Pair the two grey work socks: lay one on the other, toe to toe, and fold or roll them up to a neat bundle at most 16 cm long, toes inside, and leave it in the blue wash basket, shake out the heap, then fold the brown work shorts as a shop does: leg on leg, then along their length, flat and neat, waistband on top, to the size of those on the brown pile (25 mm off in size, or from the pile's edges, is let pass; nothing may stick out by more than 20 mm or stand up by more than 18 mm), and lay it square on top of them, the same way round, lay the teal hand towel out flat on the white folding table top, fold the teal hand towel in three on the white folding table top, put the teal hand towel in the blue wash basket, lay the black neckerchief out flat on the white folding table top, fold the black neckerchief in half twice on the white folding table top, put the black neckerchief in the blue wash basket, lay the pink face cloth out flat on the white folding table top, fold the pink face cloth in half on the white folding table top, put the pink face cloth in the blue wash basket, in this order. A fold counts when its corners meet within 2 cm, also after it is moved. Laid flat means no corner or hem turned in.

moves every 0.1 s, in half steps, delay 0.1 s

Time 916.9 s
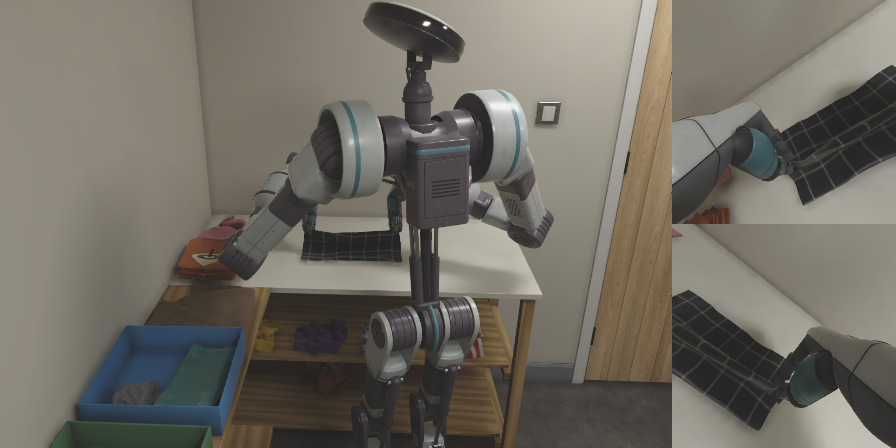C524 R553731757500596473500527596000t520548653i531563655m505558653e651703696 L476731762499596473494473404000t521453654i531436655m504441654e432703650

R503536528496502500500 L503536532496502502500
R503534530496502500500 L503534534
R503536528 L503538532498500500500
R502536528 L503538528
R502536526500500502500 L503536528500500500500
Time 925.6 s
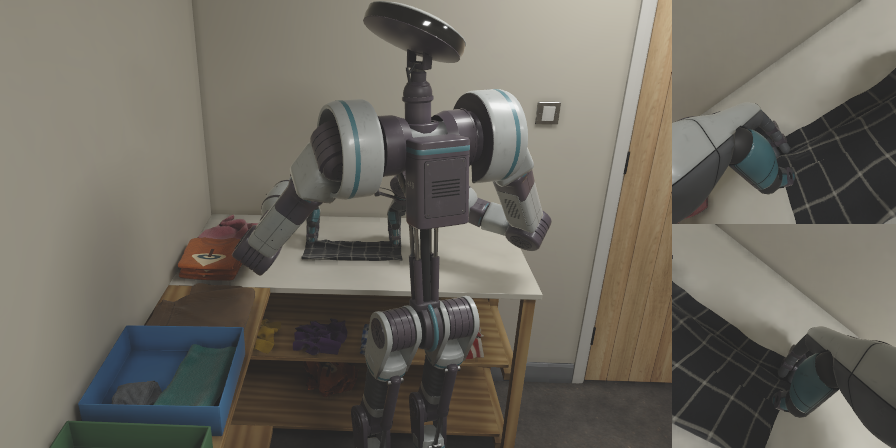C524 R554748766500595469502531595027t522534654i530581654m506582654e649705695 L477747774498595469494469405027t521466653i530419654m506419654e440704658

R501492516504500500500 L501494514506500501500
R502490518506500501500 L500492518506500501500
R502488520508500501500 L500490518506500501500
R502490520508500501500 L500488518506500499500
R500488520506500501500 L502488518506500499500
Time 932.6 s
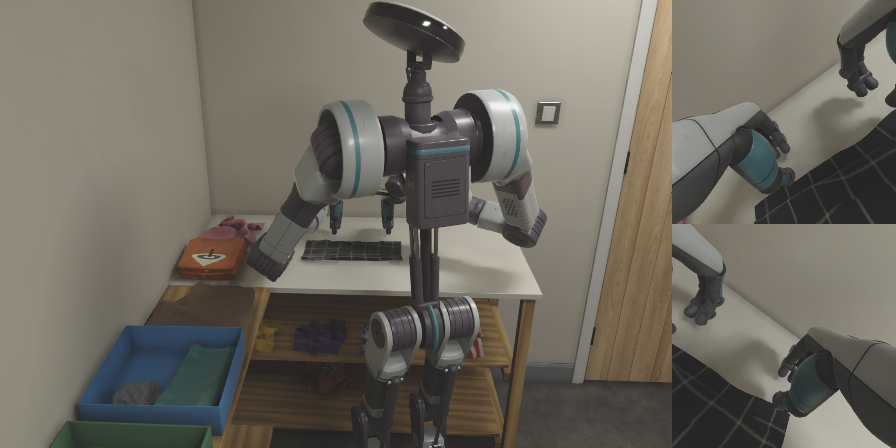C524 R549743784500600500499500600027t522534654i530581654m506581654e647704699 L499742788500600500486500401027t521466653i530419654m506419654e449709658

R499496484 L501496488
R500494472 L500494478
R501492464 L500492472
R500492456500502498500 L503492464e482502476
R500494452 L504494460e482504472
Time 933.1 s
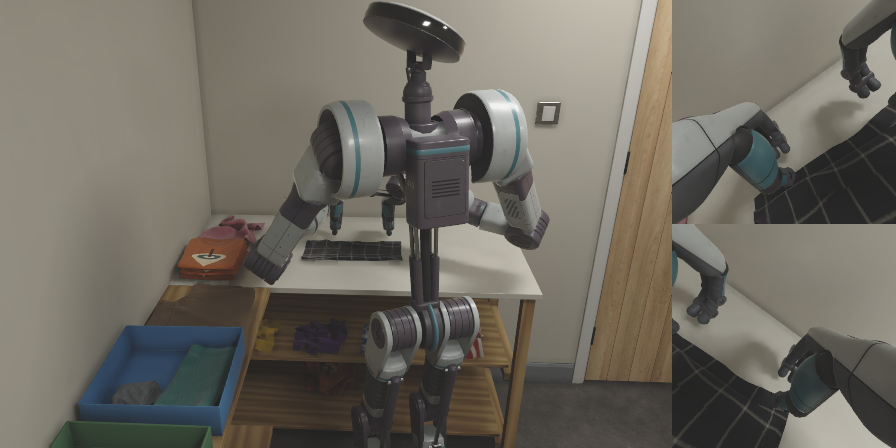C524 R549741777500600500500500600027t522534654i530581654m506581654e649705695 L499741782500600500486500401027t521466653i530419654m506419654e447710654

R500500450 L504498456
R502502450500500500500e518502481 L504500454
R503504448 L506502452
R505508448 L507510448
R505518448 L505518448
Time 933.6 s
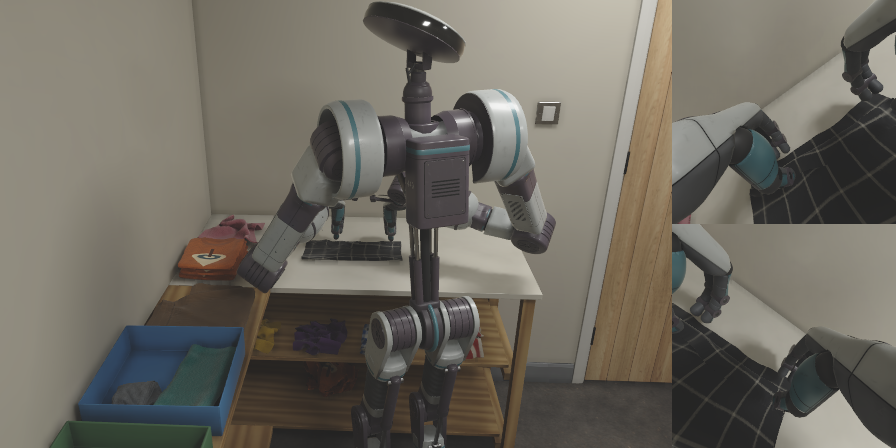C524 R550742764500600500500500600027t522534654i530581654m506581654e654706689 L501742770500600500486500401027t521466653i530419654m506419654e443713644

R506524456 L504522456
R502528472 L504528472
R501530488 L501530488
R500528496 L500526498
R500524498 L500522500
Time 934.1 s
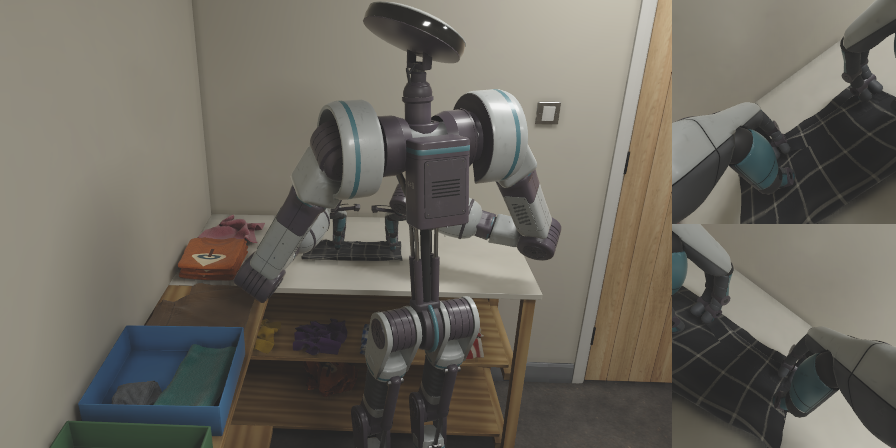C524 R551748757500600500500500600027t522534654i530581654m506581654e655708684 L501748763500600500486500401027t521466653i530419654m506419654e443715637

L500512498
R500504500
R500500500 L500500500
hold
hold
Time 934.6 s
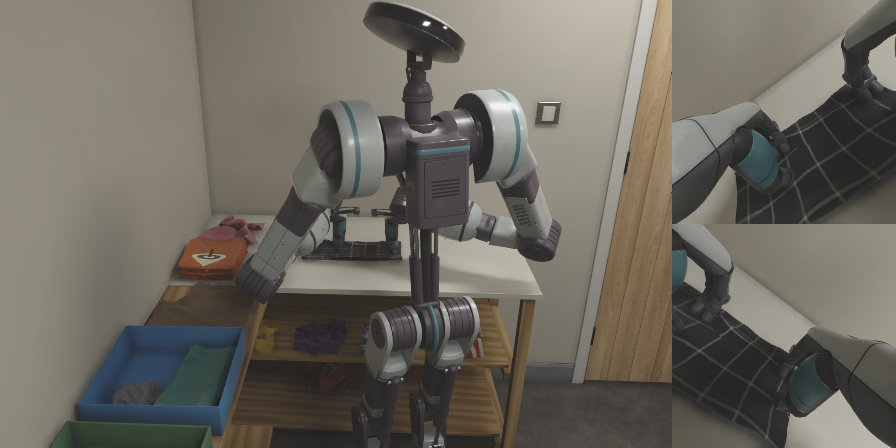C524 R550750757500600500500500600027t522534654i530581654m506581654e655708683 L501750763500600500486500401027t521466653i530419654m506419654e443715637

R500502500
L500502500
R500504500 L500504500
R500504500 L500504500
R500504500 L500504500
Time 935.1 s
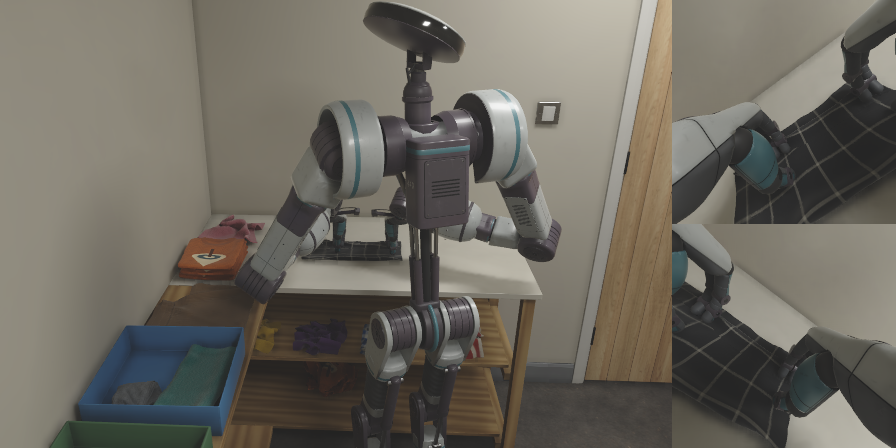C524 R550751757500600500500500600026t522534654i530581654m506581654e655709683 L501750763500600500486500401027t521466653i530419654m506419654e444715637

R500504500 L500504500
Rm499501500
hold
Rt500501499
hold
Rt500499500i500502501m500503501 Lt500502500i500497500m500498500
R502504504t500494500i500506500m500507500 L500502502t500506500i500493500m500494500
R501504506t500491500i500511500m500512500 L499502506t500509500i500488500m500491500
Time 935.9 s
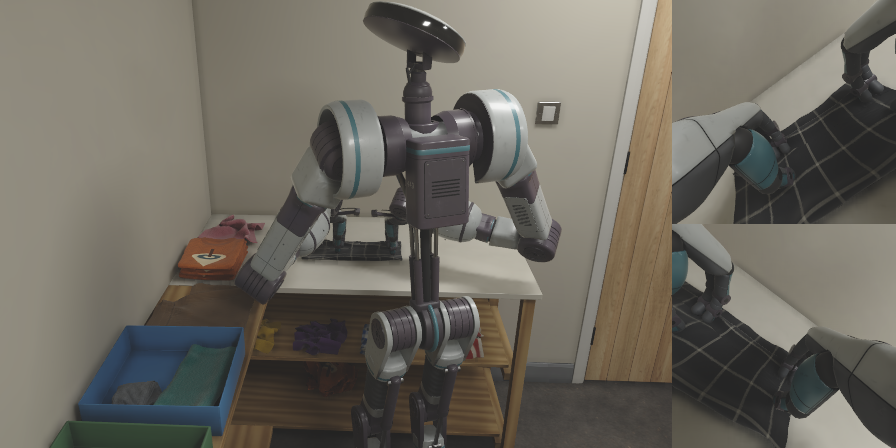C524 R550751757500600500500500600027t521534653i530582655m505582654e655709683 L501750763500600500486500401028t521467653i530418654m506418654e444715637

R501502508t500488500i500516500m500516500 L499502508t500511500i500484500m500489500
R501502508t500484500i500518500m501517500 L499504508t500512500i500482500m500489500
R501502508t500482500i500519500m501518500 L501504508t500513500i500481500m500489500
R501502508t500483500i500518499m501517499 L501502508t500514500i501481499m500488500
R499502508t500483500i500517499m500517499 L501502506t500514500i501482499m500487500
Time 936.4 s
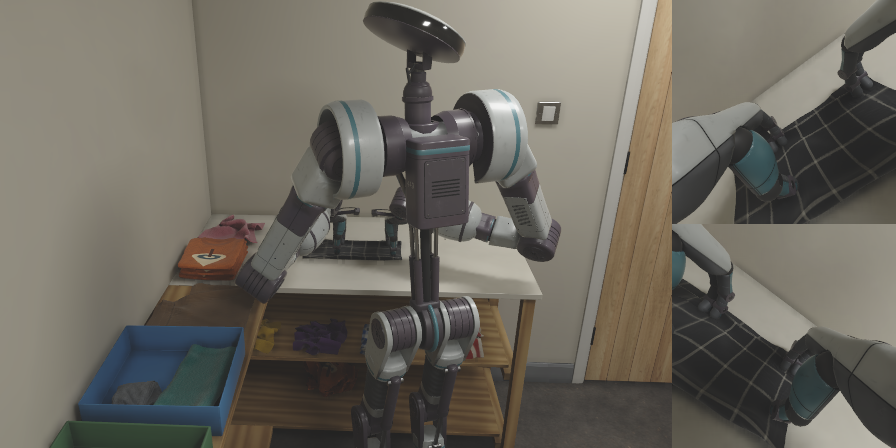C524 R551751759500600500500500600071t521514653i530606654m506606654e655708684 L501750765500600500486500401066t521484653i530395654m506401654e444715638

R499502508t500486499i500515498m500515498 L499504506t500512500i501484498m500489500
R499502506t500485499i500506500m500515499 L499504508t500510500i500486498m500488500
R501502506t500487499i500502501 L499502508t501508500m500488500
R501502506i500497501m499497501 L501502506t501508499i499496500m500487500
R501502508t500501500i500495501m499496502 L501504506t501507499i499506502m500489500
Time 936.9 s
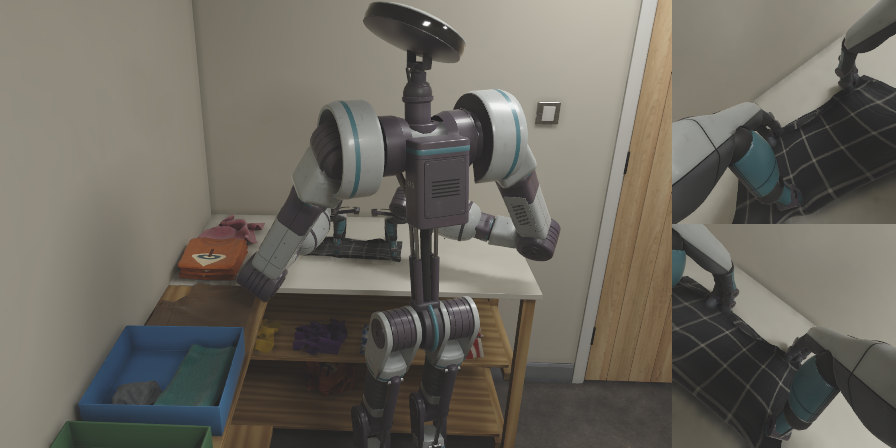C524 R551751760500600500500500600110t521493652i530621654m506627652e655708684 L501750767500600500486500401099t521498653i530372652m506385654e445715639

R499504508t500517502i500489501m500493502 L501504506i500511502
R499504506t501530502i500483502m500491502 L501504506i500510502
R501506506t501534500i500481501m500489501 L499504506i500506501m500497501
R501506508t501523499i500488500 L499504508t500503500m500498501
R501508508t501510499i500493499m500493500 L499504510
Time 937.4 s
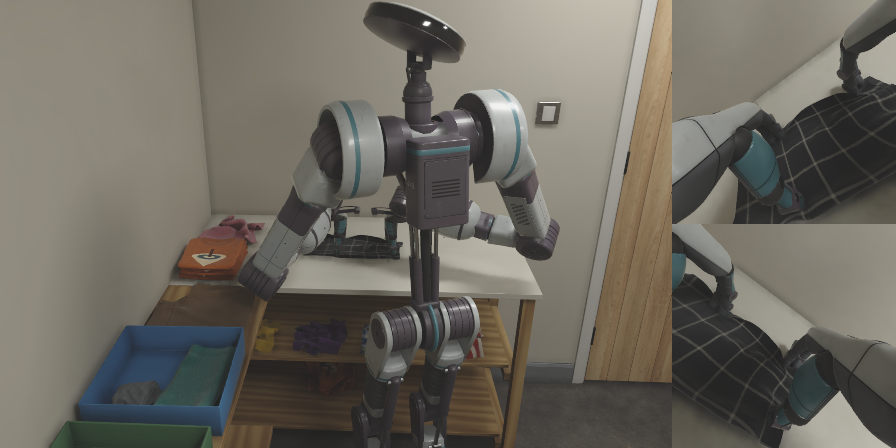C524 R551751762500600500500500600066t521521654i530601656m506613655e654708685 L502750768500600501486501401099t522501653i530383654m506381654e445715641

R501506508t500504499i500492498m500490499 L501504510m500498500
R501504508t500501499i500494499 L499504508t500501500
R501504508t500501500m500494500 L499504508
R499502508m500497500 L499502508t499500500m499498501
R499502508t500499500m500498500 L501502508t499499500
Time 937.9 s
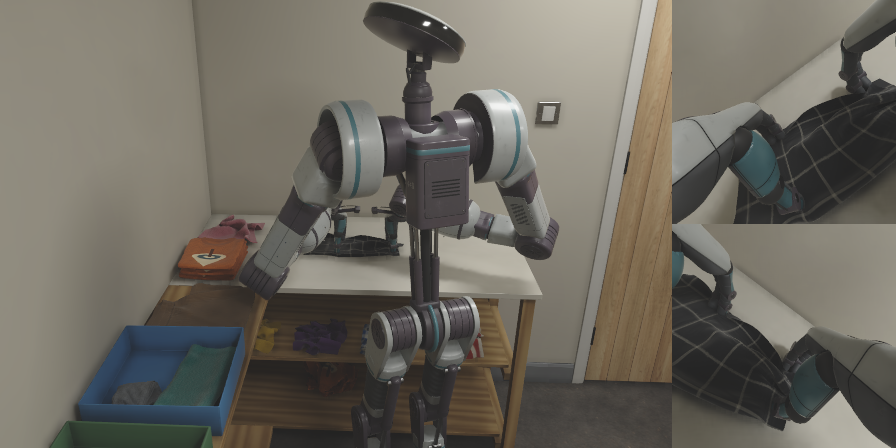C524 R551751764500600500500500600052t521525653i530593654m506601654e654708686 L502750770500600501486501401098t522502653i530384654m506383654e446715642

R501502508m500498500 L501504508
R501502508 L499504506t500499500
L500504504t500499500
Rt500499500 Lm500499500
hold
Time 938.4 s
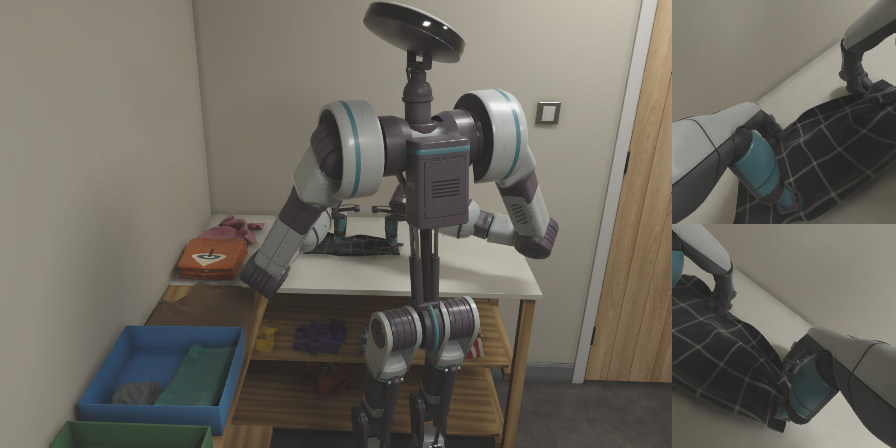C524 R551751765500600500500500600052t521524653i530593654m506599654e654708686 L502750771500600501486501401097t521500653i530384654m505383655e446715643

hold
R500496500i500501500 L500498500
R500490500t500498500m500499500 L500490500m501500500
R500480500t500497500i500502500m500497500 L500480500
R500472500 L500474500m500501500
R500468500 L500468500
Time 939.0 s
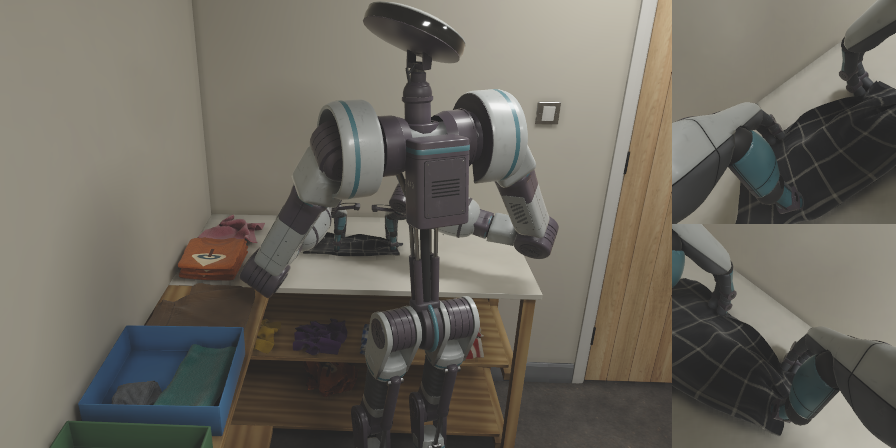C524 R551748765500600500500500600054t521521652i530594654m506597654e654707687 L502748771500600500486500401097t521500653i530384654m506383655e446714644

R500466500t500499501 L498466500m500501500
R502466500 L494466501m500501500
R504466500 L490468501
R508468499 L484468503
R512468499e515486511 L480470502498500500500
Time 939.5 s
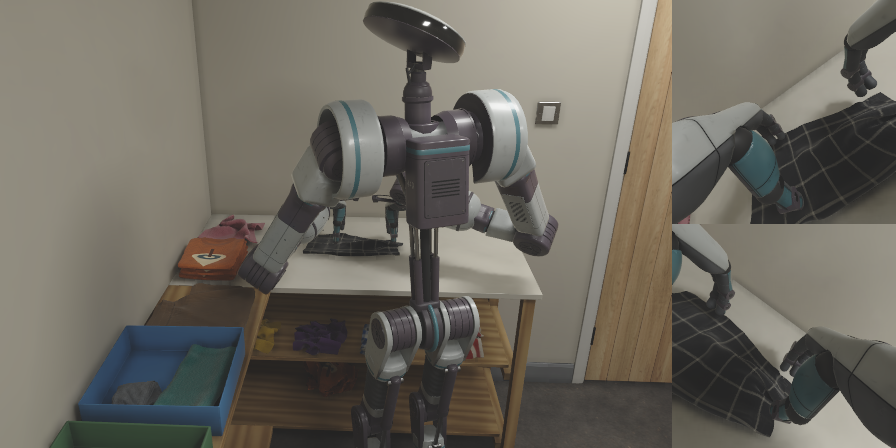C524 R552739765500600500500500600055t521520653i530595654m506596654e654706689 L500739771500600500486500401096t521500653i530384654m506384655e444712646

R514470499 L472472502
R516472501 L468472501
R514476499 L468476503
R516478499 L470480503
R514486499 L476488502
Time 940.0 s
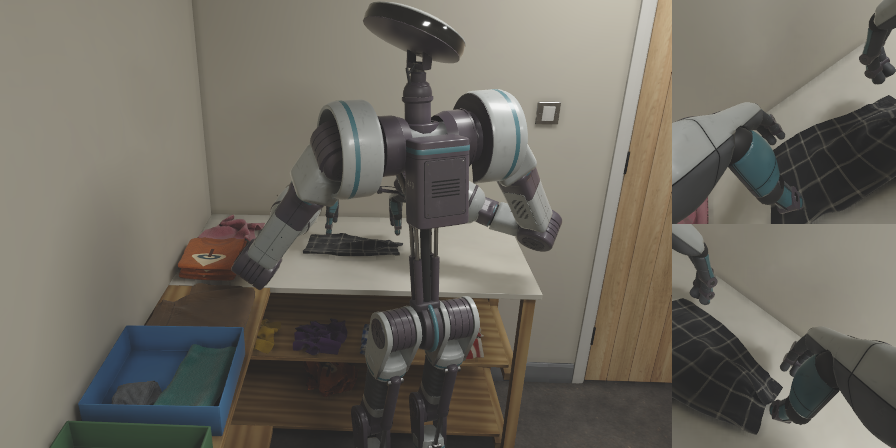C524 R555732765500600500500500600055t521520653i530595654m506596654e658703691 L493732772500600500486500401096t521500653i530384654m506384655e439709647

R510492499 L484492501
R504496500 L492496501
hold
hold
L500500500
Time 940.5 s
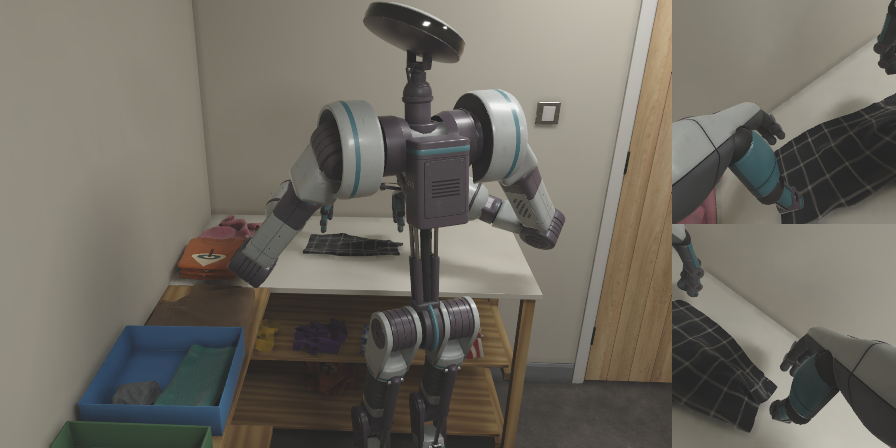C524 R557730765500600500500500600055t521520653i530595654m506596654e659702691 L490730772500600499486499401096t521500653i530384654m506384655e437708647

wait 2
R498500502500494502500t500504500i500498501m500497501 L500498496500504500500t500496500i500504500m500503500
R493498505500490502500t500505500i500496501m500496501 L499496492500510500500t500493500i500508500m500507500
R491494509500484500500t500505500i500495500m500495500 L499494488500516500500t500490500i500510500m500509500
R485494513500480500500t500505500i500495500m500495500 L499496484500522500500t500489500i500511500m500510500
R482494517500474500500t501508499i500494499m500497499 L500494480500528498500t500489500i500511500m500511500
